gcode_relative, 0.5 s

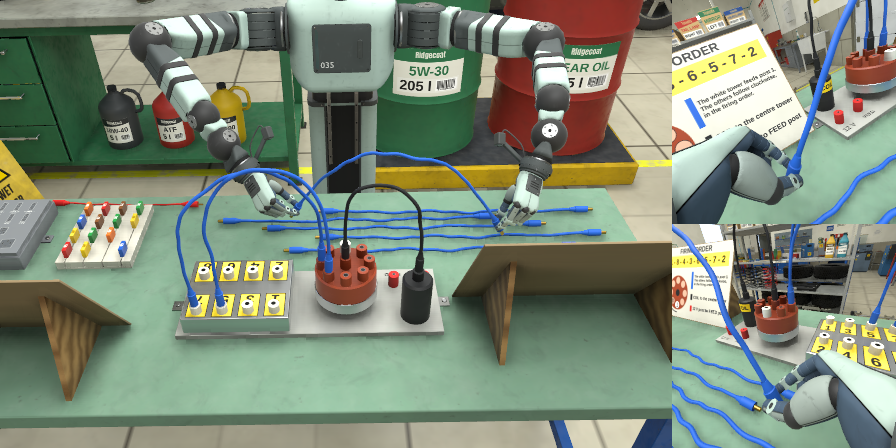R 538 -108 86, -15 74 -66, 99 6 -16, 4, tips 14 27 105, 14 49 106, 5 38 53, -9 36 47. L 604 315 90, 1 -48 -88, -100 5 -4, 2, tips 13 -30 104, 13 -51 105, 6 -38 53, -9 -36 47. Base. Camera 1554 -1 856, -78 -1 -63, 0 100 -2

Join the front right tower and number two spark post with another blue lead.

T1 G91 G1 X40.3 Y-12.2 Z11.2 A7.4 B-4.4 C-18.3 S0.0
T2 G91 G1 X28.0 Y-104.9 Z28.2 A-10.5 B-1.6 C15.4 S0.4
